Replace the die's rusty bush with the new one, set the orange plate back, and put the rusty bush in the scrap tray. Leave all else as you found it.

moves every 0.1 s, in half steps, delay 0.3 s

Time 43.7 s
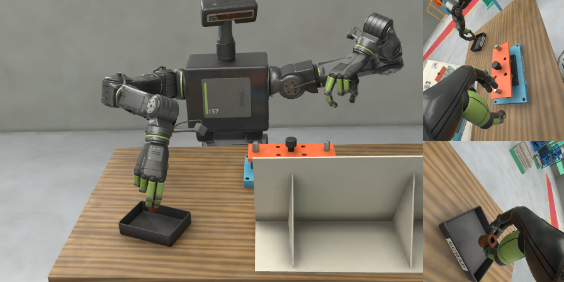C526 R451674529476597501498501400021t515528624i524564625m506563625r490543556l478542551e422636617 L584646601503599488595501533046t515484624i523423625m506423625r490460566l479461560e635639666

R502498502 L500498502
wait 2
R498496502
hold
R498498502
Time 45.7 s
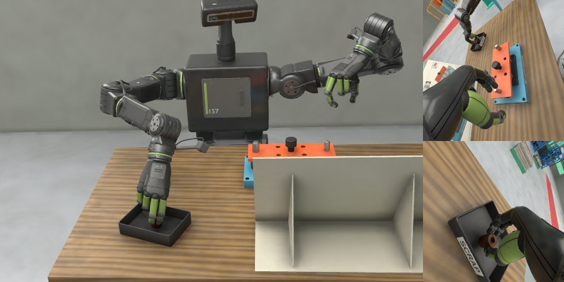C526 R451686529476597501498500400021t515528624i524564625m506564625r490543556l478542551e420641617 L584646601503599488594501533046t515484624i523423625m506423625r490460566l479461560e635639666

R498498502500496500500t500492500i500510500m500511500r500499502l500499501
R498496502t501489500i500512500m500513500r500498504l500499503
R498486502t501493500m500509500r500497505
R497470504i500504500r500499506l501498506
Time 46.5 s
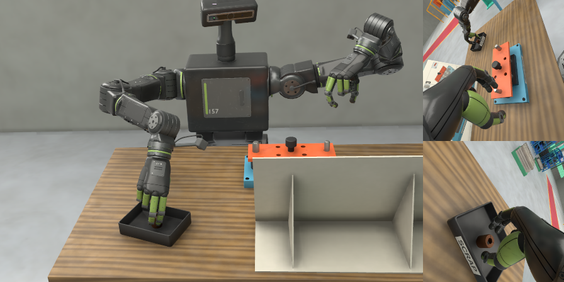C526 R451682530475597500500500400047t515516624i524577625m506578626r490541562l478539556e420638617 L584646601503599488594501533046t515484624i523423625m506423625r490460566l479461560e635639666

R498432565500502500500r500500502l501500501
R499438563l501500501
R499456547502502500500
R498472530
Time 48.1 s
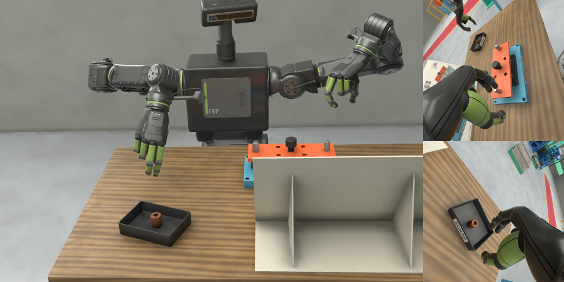C526 R451659547475597501498500400047t515516624i524578625m506578626r490541566l479539560e412627626 L584646601503599488594501533046t515484624i523423625m506423625r490460566l479461560e635639666

done
